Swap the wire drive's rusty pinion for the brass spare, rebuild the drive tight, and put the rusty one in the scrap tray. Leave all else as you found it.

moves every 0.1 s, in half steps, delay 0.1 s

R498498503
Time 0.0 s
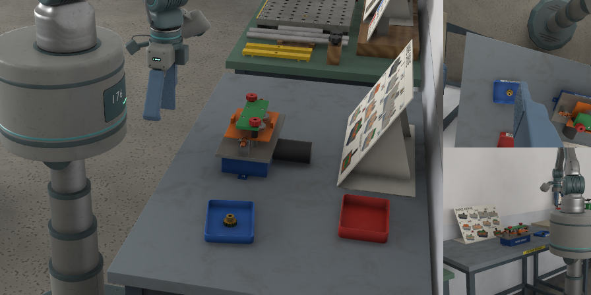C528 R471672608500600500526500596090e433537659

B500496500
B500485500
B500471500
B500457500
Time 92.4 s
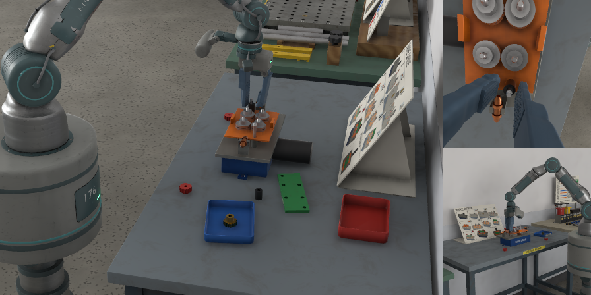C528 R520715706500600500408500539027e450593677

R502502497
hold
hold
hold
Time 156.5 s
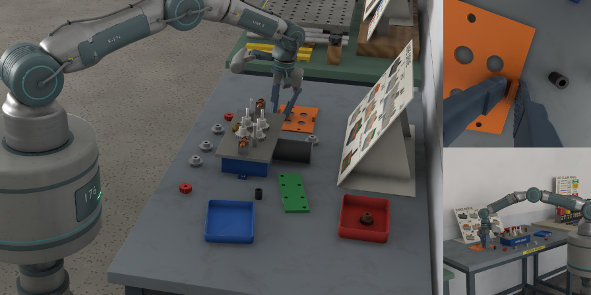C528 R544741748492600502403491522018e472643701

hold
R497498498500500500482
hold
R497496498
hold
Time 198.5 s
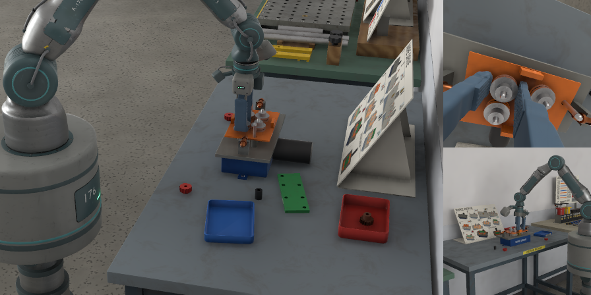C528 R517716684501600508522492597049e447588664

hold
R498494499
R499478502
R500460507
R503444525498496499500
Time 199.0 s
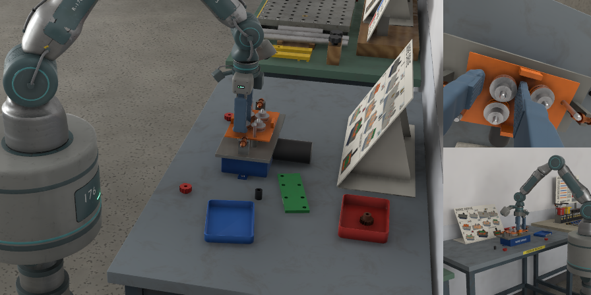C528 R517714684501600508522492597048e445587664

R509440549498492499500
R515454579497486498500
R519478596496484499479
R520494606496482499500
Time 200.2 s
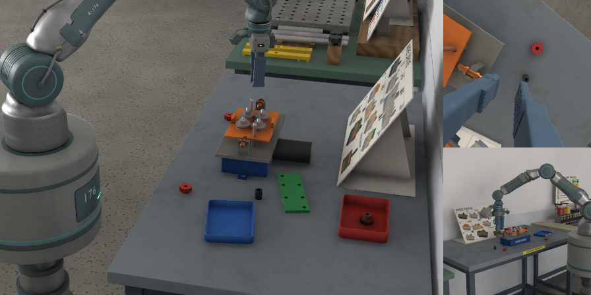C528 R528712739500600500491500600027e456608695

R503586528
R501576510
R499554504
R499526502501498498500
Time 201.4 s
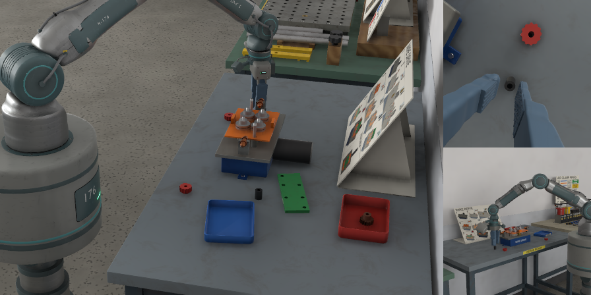C528 R530735745500600500487500599027e462621701

R498524496
R497506493
hold
hold
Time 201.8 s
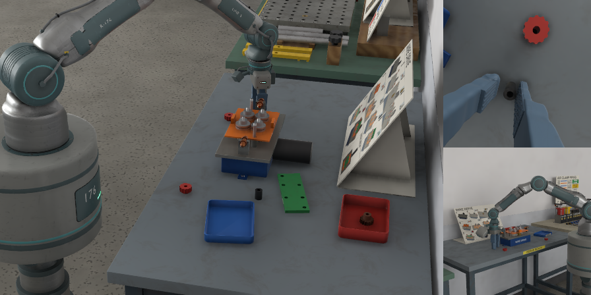C528 R530740744500600500488500599027e463622701

hold
R498498499500500500472
hold
hold
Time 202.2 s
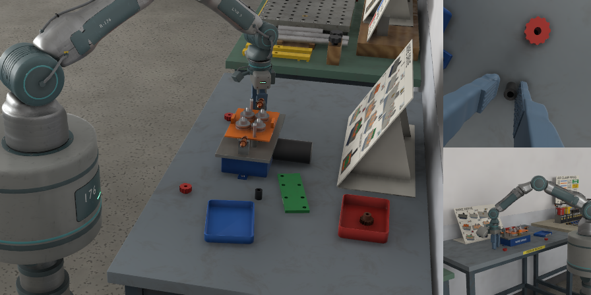C528 R530740744500600500488500599018e463623701

hold
hold
hold
R497486501
R497470501
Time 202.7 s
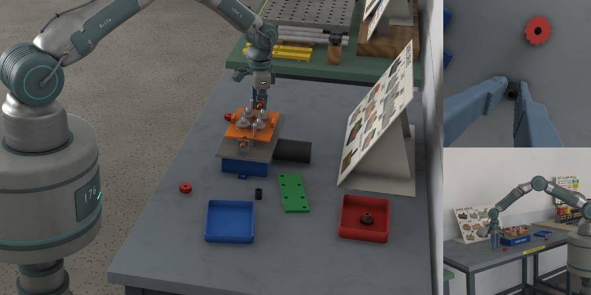C528 R530740744500600500488500599016e463622701

R498456499
R497454498
R497464498
hold
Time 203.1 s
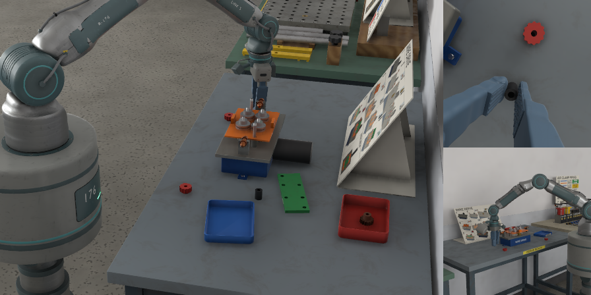C528 R530732744500600500488500599016e461618700

hold
R498498499
hold
R497486493500496500500
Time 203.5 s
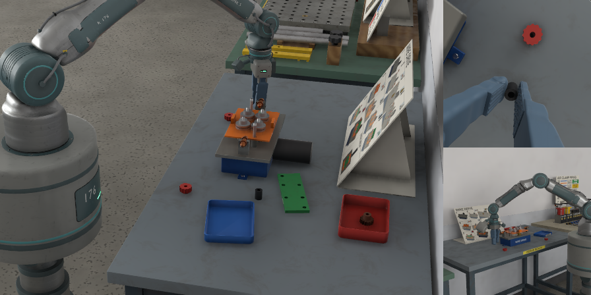C528 R530731744500600500488500599016e461618700

R494468484500490500500
R491442473502480501500
R487418461502472501500
R484410447500460500500
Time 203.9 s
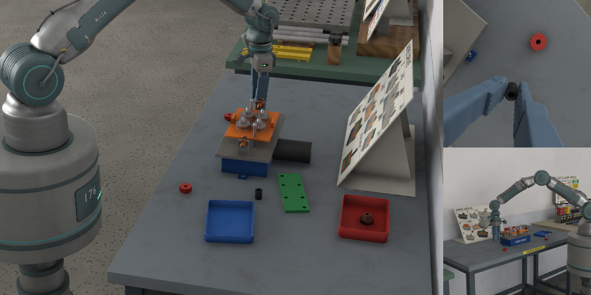C528 R529721739500600501475499597016e458610695

R481414430499448502500
R477430414499436502500
R475444403499426502500
R472458396499422502500
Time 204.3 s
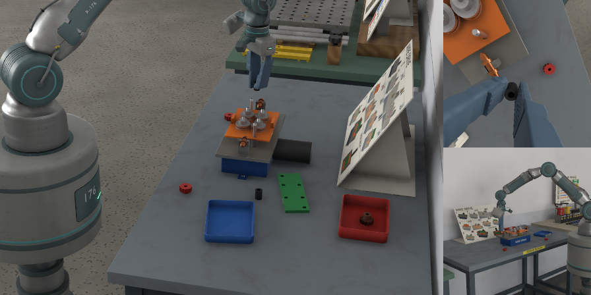C528 R524706720500600501430499572016e450596684

R472466396499424502500
R476484415499438502500
R485508445498460503500
R493520474496480502500
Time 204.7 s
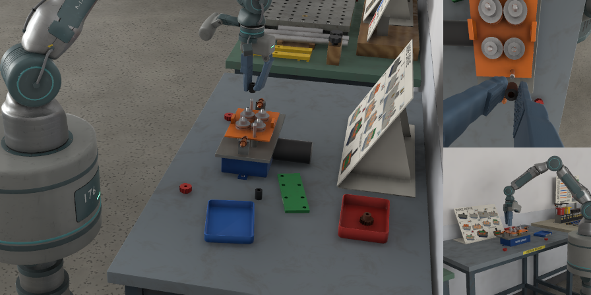C528 R520704706499600501409499542016e446590675

R498514492
hold
hold
hold
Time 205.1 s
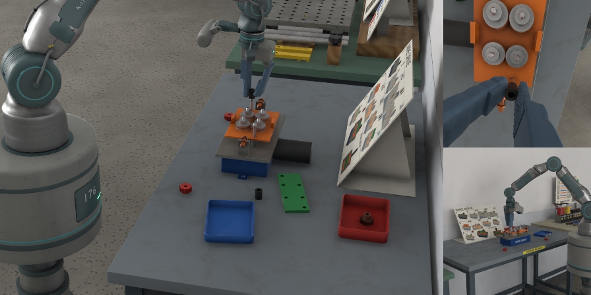C528 R521706705499600500408499539016e447590675

R497498498
R497500498501500498500
R496504499
R496506499
R497508498
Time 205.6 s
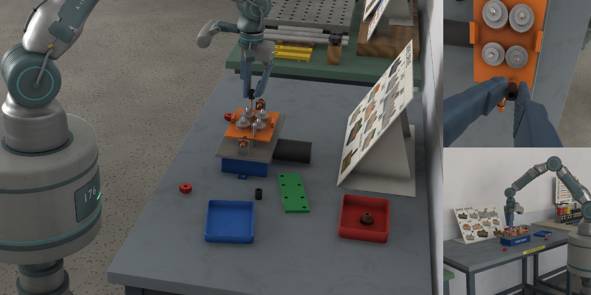C528 R520707705499600500408499539016e447590675

R497508498
R497508498
R497508498
R497514498
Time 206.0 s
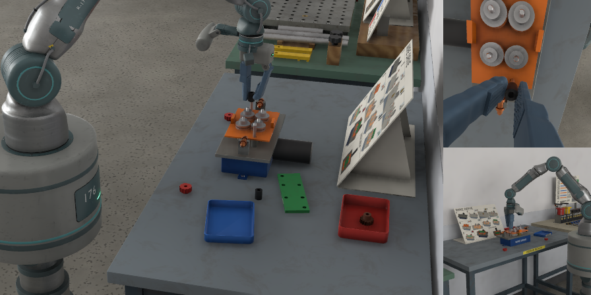C528 R520708705500600501408500539016e447591675

R498498499
hold
hold
hold
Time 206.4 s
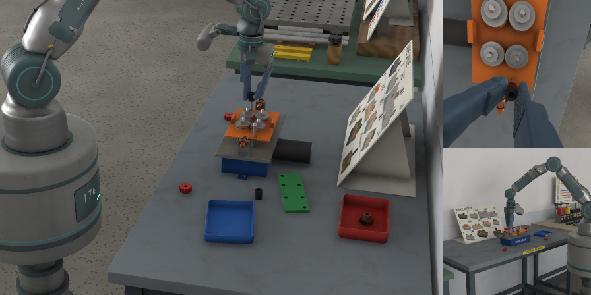C528 R521708705499600500408499539016e448591675

hold
hold
R497496498
R497494498
hold
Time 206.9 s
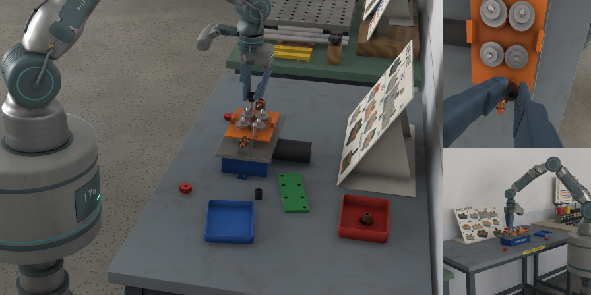C528 R520708705499600500408499539016e447591675

hold
R497500501
R497504501
R498506499
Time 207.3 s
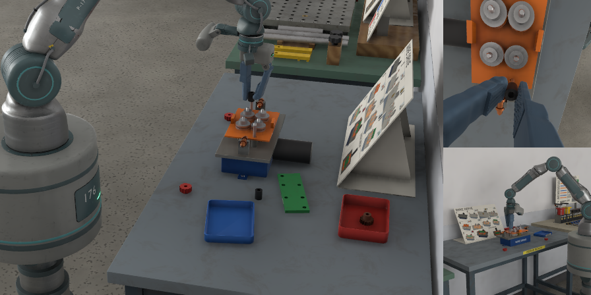C528 R520708705499600500408499539016e447591675

R498510499
R498498499
hold
hold
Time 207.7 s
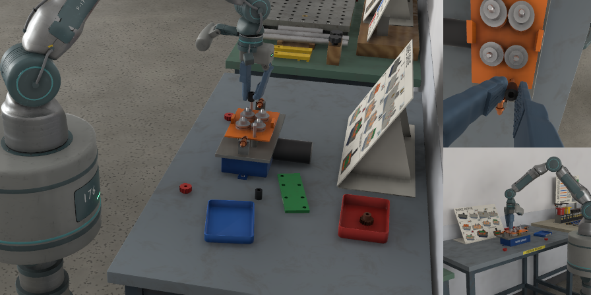C528 R521708705499600500408499539016e447591675

hold
hold
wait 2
R497500498
R497504498
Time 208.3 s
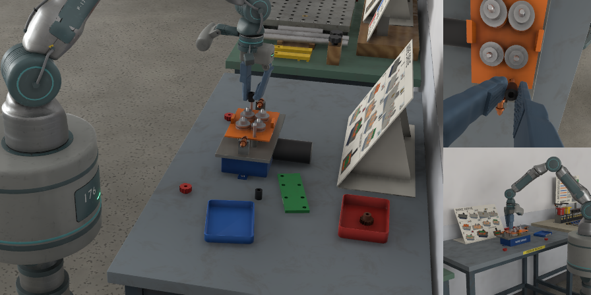C528 R520708705499600500408499539016e447591675

R497506498
R497504498
R497504498
R497504498
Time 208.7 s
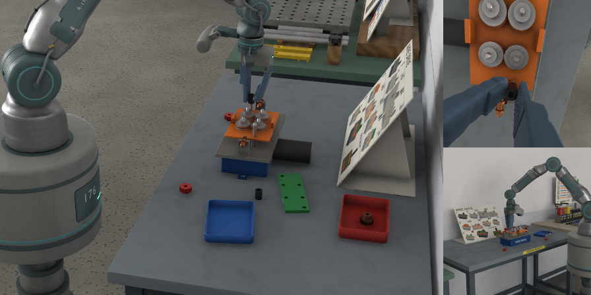C528 R520710705499600501408499539016e448591676

R496504499
R496504499
R497504498
R497504498
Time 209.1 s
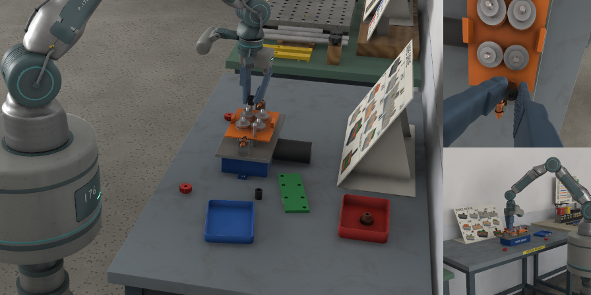C528 R520711705500600500408499539016e448592676

R497504498
hold
R497502498
R496502499
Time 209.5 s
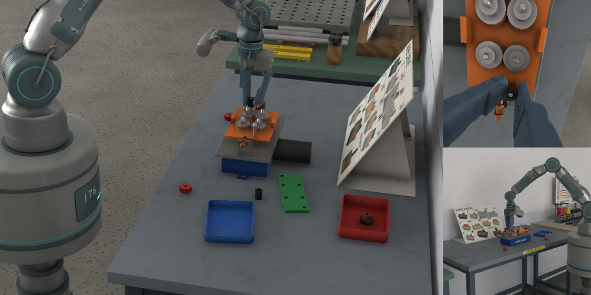C528 R520712705499600501408499539016e449592676

R496504499
R497504498
R497504498
R497504498
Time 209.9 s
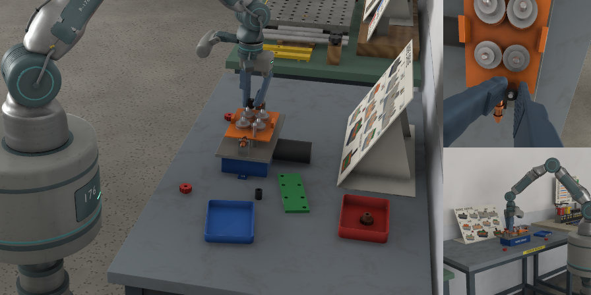C528 R520713705499600500408499539016e449593676

hold
R496504499
R496504499
R497504498
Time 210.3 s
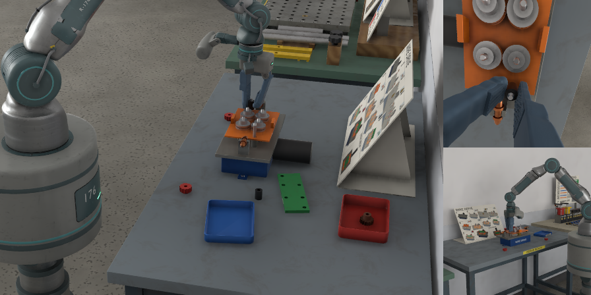C528 R520715705500600500408499539016e450593676

R497502498
hold
R496500499
R496502499
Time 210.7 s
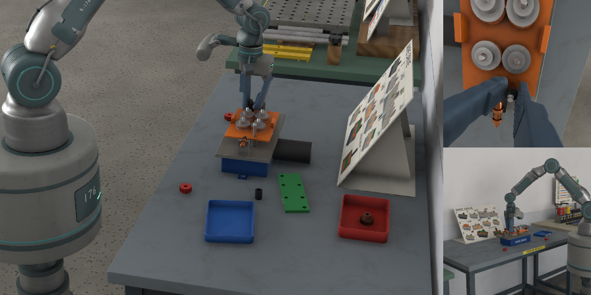C528 R520715705499600500408499539016e450593677

R497504498
hold
R497502498
hold
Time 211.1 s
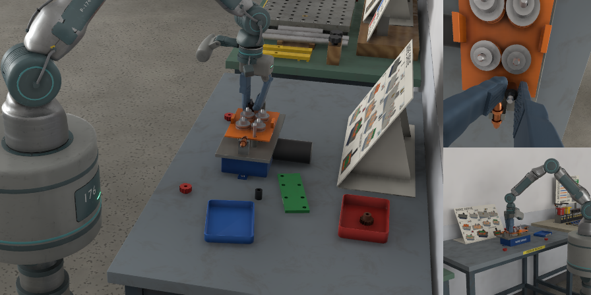C528 R520716705500600500408499539016e450594677

hold
R496504499
R498504499
R497504498
hold
R495502497
hold
R496504499
hold
R494502501
R496502499
R497504501
R499504502
R500502500
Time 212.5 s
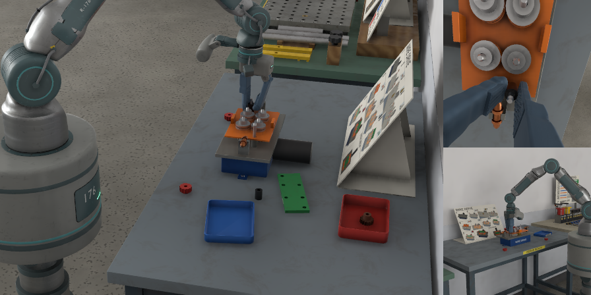C528 R520716705499600500408499539016e451594677

R499502497
hold
R501504496
R499504494
R497502493
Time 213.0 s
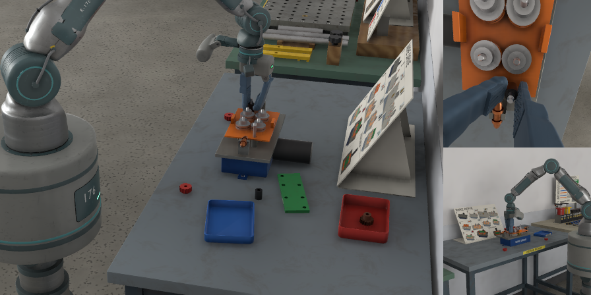C528 R521716705499600501408499539016e451594677

hold
R494502494
R492502495
R490504493
R489504495
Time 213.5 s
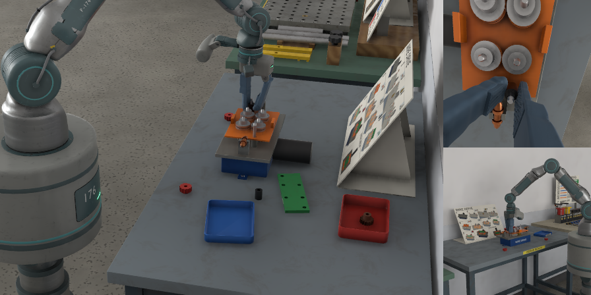C528 R520716705500600501408500539016e450593676

R489504498
hold
R491504499501498503500
R493504500
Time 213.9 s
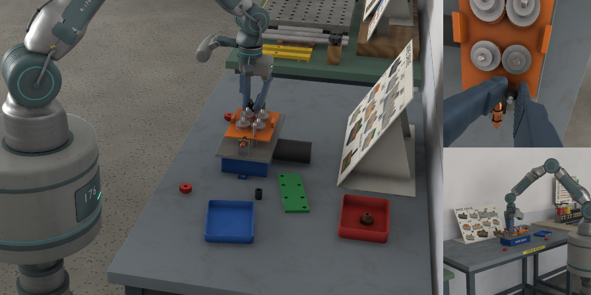C528 R520716705500600501408500538016e450593677

R497504501
R499504502
R502504501500498500500
hold
